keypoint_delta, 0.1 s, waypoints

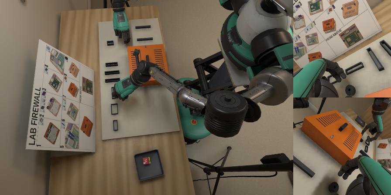R -85 791 685, -1 100 0, 21 0 -98, 39, tips 15 20 124, 23 74 126, 7 74 125, -10 40 66, -22 39 59. L -75 790 350, 1 100 0, 95 0 30, 39, tips 15 -20 124, 24 -74 125, 6 -74 125, -10 -41 66, -22 -39 59. Base. Camera 850, 3 92 38, 100 -4 0

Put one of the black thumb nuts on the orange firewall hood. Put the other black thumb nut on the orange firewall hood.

R500514500501501494498501507t500503500i500497500m500498500r500499499l500500499 L500514500495501499504501501t500499500i500501500m500501500r500500499l501499499 B500500500
